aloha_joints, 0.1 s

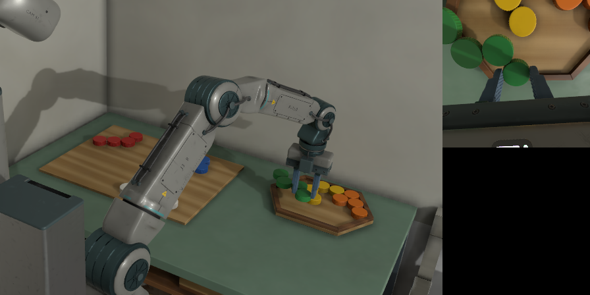R joints 7 42 -18 73 13 68 -30, 644 -184 76, -1 0 -100, 8 -100 0, 40. Torso joints 394. Base. Camera -707 -567 901, 80 38 -46, 46 -88 8
[0.128, 0.735, -0.307, 1.268, 0.222, 1.179, -0.531, 0.36, 0.394, 0.000, 0.000, 0.000]

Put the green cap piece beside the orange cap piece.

[0.225, 0.833, -0.306, 1.097, 0.237, 1.243, -0.562, 0.31, 0.394, 0.000, 0.000, 0.000]
